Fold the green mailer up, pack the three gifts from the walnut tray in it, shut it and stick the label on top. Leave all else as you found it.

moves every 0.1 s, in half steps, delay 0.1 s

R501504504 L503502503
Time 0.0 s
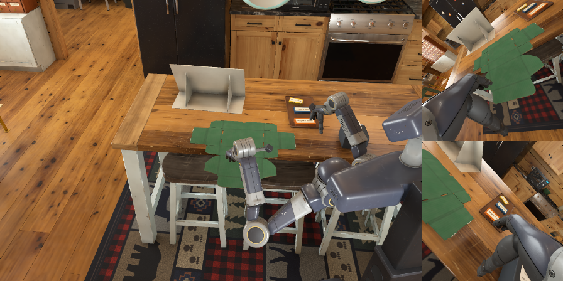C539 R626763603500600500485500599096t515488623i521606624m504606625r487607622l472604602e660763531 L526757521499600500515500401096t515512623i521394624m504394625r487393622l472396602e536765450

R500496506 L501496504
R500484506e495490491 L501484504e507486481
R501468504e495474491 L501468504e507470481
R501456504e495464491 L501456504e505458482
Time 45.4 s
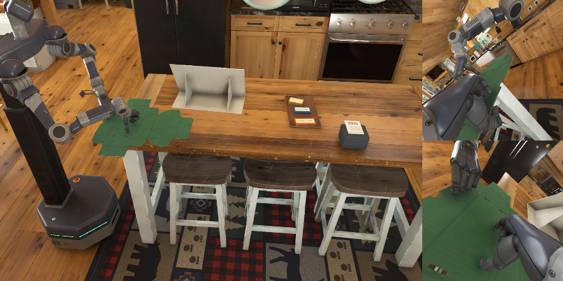C539 R385791647501600501512499599051t516501624i515590626m506543575r490540566l478539560e322753579 L347796670520590461458544580019t517477607i517430607m506456574r490459566l478461560e301743782

Rt497504500i500502500 L515450500483500492500
L529442498478500487500
Rt497504500 L545440496473500487500
Rt497505500 L559448496471500485500t498498498
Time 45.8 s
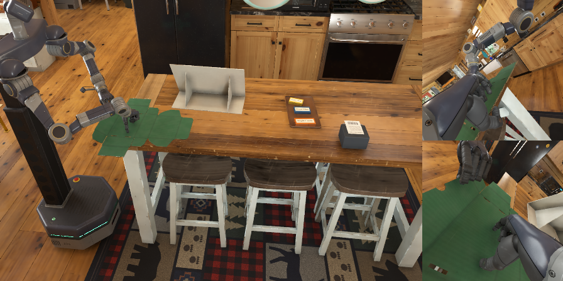C539 R385791646501600501512499599050t516502624i515590625m506543575r490540566l478539560e322753579 L351784670527582449462557573019t519478607i517430607m506456574r490459566l478461560e300740784

L569462495473500487500
R501536496 L577480493483500492500t497497499
Rt497505501 L576498491
Ri501501500 L570514491502500501500t496497499
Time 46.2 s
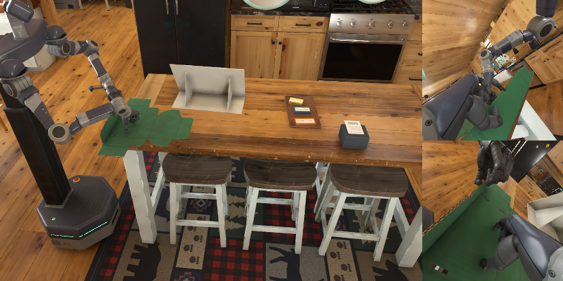C539 R385791646501600501513499599050t516502624i515591625m506543575r490540566l478539560e322753579 L367777668533571437467571563018t518477606i517430607m506456574r490459566l478461560e310737782

L560524492507500502500
L546528493509500504500
Rt496506500 L532528495512498505500t497499500
L518520497509498504500
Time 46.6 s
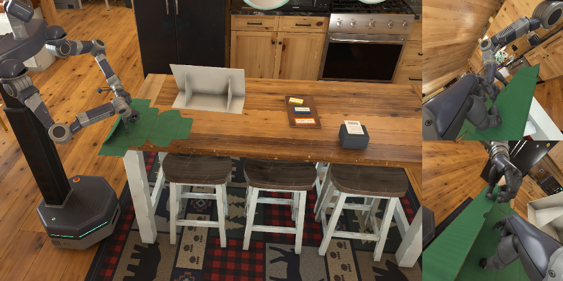C539 R385791646501600500513500599050t516502624i515591625m506543575r490540566l478539560e322753579 L375781667531574441466567566017t518475605i517430607m506456574r490459566l478461560e318736779

Lt496500501
Ri501501501 L512514499
Rt496506501 Lt495501501
hold
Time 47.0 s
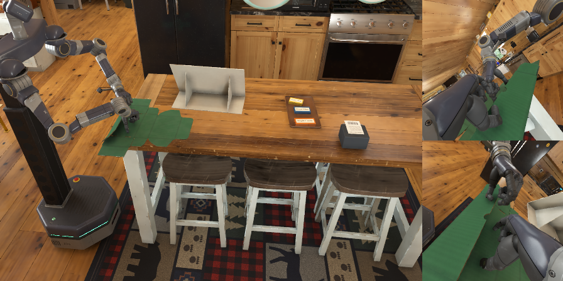C539 R385791646501600500513499599050t515503624i514591626m506543575r490540566l478539560e322753579 L376782667530577443464564568017t518475606i517430607m506456574r490459566l478461560e320735779

hold
Lt495501501
Rt499506500i501498500m500500499 Lt494501501
Rt500513500i501490501m500500497r500500498l501501498
Rt501522499i502480500r500500497
Rm500500497r500500497l501501497
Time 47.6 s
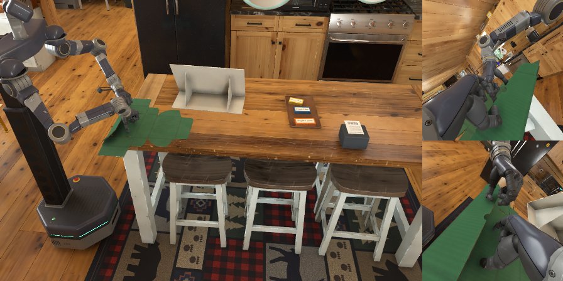C539 R385791646501600500513500599050t515503624i514591626m506544574r490540565l478539559e322753579 L376782667530577443464564568017t518476606i517430607m506456574r490459566l478461560e320735779

Rt500519500i501484500m500500497r500500497
Rt500514500i501488500m500500497r500500497l500500498 L509510502498502499500t493506500i499496500
Rt500511500i501490500m500500497r500500497l500500498 L485492504492502494500t490514505i498488506
Rt500509500i501493500m501500497r500500497l500500498 L455476510485502492500t488524514i498481517
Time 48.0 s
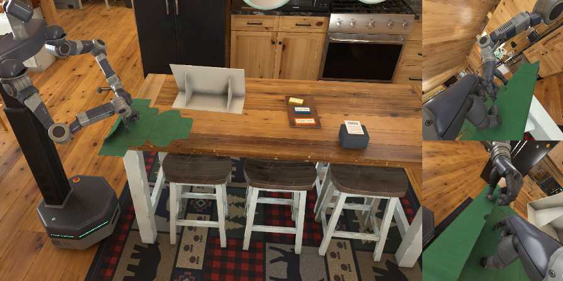C539 R385791647501600500512500599048t515504624i514590626m506544569r490540561l479540556e322753579 L375781667530576442464565567020t516477606i517428608m506456574r490459566l478461560e317736780

Rt499506500i500495500m501500497r500501497l500501498 L425482513488502493500t485529514i499482516
Rt499505501i500497501l500501498 L411494514495500497500t494521509
Rt499504501i500498501r500502500l500500499 L435490520498496501500t497509502i500497502
Rt499503501m500500502r500501502l501499501 L468480526500490500500t510497502
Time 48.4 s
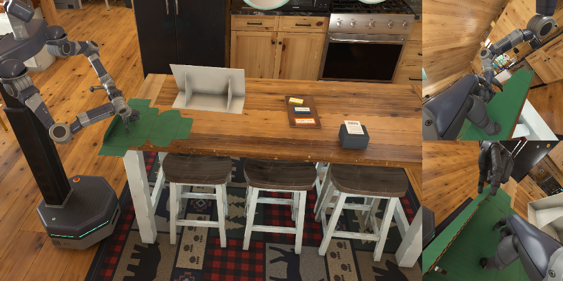C539 R385791647501600500512499599048t516503624i515589625m507544566r490541558l478541553e322753579 L360777670534571438466571562060t503507622i515407625m506456574r490459566l478461560e299739784

Rt499502500i500499500m499500503r500500503l501499502 L483476536500482500500t511493502
Rm499500504r500499503l501499503 L487478543500476500500
Ri500501500r500499503 L495488543498478501500t504497500
Rt499502500m500500502l500500502 L502498539498482499500t502499500
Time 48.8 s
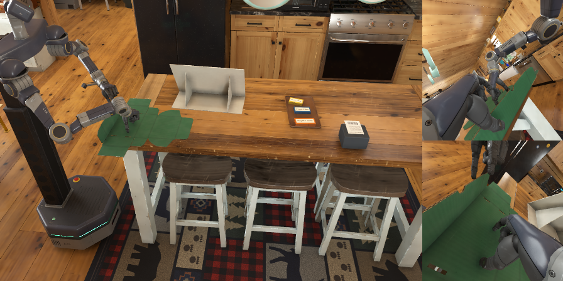C539 R385791647501600500512499599048t516503624i515589625m506543569r490541561l479539556e322753579 L356772679543570443458571556054t514500624i515407625m506456574r490459566l478461560e280740785

Rt499501500m500500502 L508504537497482497500e446498492
Rr500500501l500500501 L508502535495482497500e468484503
Rr500500501l500500501 L508504537496482499500e489468513
Rm500500501 L508506535497484497500e497468513
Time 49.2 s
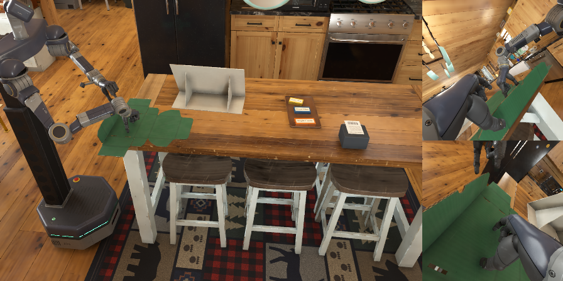C539 R385791647501600501512499599048t516503624i515590625m506543571r490541563l479540557e322753579 L357772687551568447453574549053t515500624i515407625m506456574r490459566l478461560e272738785

Rr500500501 L507508525497484497500e503478512
L507510517497484497500e504492505
L510514512499488498500e497506497
L517522508499494496500e493522490
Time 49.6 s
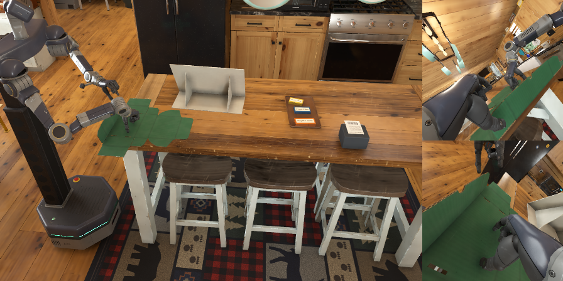C539 R385791647501600501512499599048t516503624i515590625m506543572r490540564l479540558e322753579 L358774693560565453449576540053t515500624i515407625m506456574r490459566l478461560e273734787

L524540504496498495500e499540482
L523544500495500495500e503542481
L514526498
L506508498500500500500
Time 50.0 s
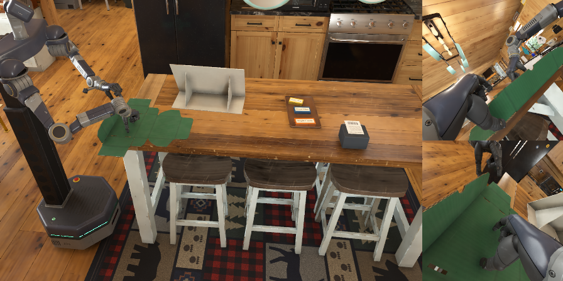C539 R385791647501600501512499599048t516503624i515590625m506543572r490540564l479540558e322753579 L362780695562562452451579538053t515500624i515407625m506456574r490459566l478461560e273740784

hold
hold
hold
hold
L503504497
